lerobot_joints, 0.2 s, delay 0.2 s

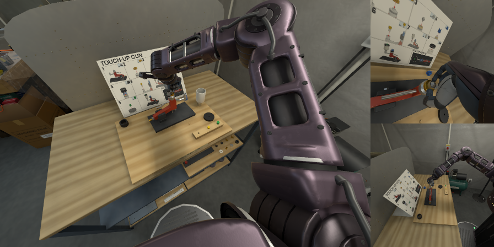R joints 119 20 -130 89 80 -65 99, 596 -110 1026, -1 0 -100, 87 -49 0, 12, tips 14 22 90, 14 56 91, 6 37 54, -8 34 49, -18 33 45. Torso joints 663. Base. Camera 124 -25 1380, 61 -20 -77, -31 -95 0
{"j1.pos": 119.2, "j2.pos": 20.2, "j3.pos": -130.1, "j4.pos": 89.3, "j5.pos": 80.1, "j6.pos": -65.4, "j7.pos": 99.1, "grip.pos": 15, "thumb_x.pos": 14.3, "thumb_y.pos": 21.7, "thumb_z.pos": 89.9, "index_x.pos": 14.4, "index_y.pos": 55.7, "index_z.pos": 91.4, "middle_x.pos": 5.6, "middle_y.pos": 37.0, "middle_z.pos": 54.3, "ring_x.pos": -7.6, "ring_y.pos": 34.4, "ring_z.pos": 49.0, "little_x.pos": -18.3, "little_y.pos": 33.3, "little_z.pos": 44.6, "t1.pos": 663.3, "forward.pos": 0.0, "left.pos": 0.0, "turn_left.pos": 0.0}

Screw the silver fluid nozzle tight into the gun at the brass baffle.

{"j1.pos": 113.5, "j2.pos": 35.1, "j3.pos": -120.4, "j4.pos": 91.4, "j5.pos": 82.6, "j6.pos": -45.3, "j7.pos": 46.6, "grip.pos": 15, "thumb_x.pos": 14.4, "thumb_y.pos": 22.4, "thumb_z.pos": 89.9, "index_x.pos": 14.1, "index_y.pos": 56.4, "index_z.pos": 91.4, "middle_x.pos": 5.7, "middle_y.pos": 36.7, "middle_z.pos": 61.1, "ring_x.pos": -8.6, "ring_y.pos": 33.4, "ring_z.pos": 53.7, "little_x.pos": -17.2, "little_y.pos": 32.4, "little_z.pos": 48.3, "t1.pos": 663.9, "forward.pos": 0.2, "left.pos": -0.1, "turn_left.pos": 0.0}
